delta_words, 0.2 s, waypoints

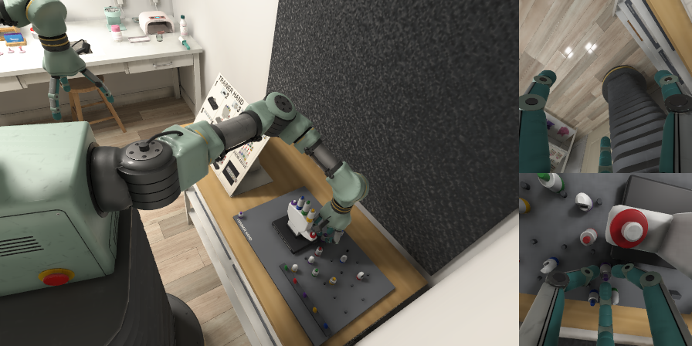R 301 773 496, 0 100 0, -20 0 98, 21, tips 0 -18 146, 16 9 147, -16 9 147. L -469 484 709, 0 100 0, 96 0 27, 142, tips 0 82 147, 71 -41 147, -71 -41 147. Base. Camera 820, 8 71 70, 99 -11 0

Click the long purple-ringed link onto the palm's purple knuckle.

R left 1 down 10 tipaway 0 close 21t500508497i490494495m510494495 L right 0 tipaway 0 B500500500
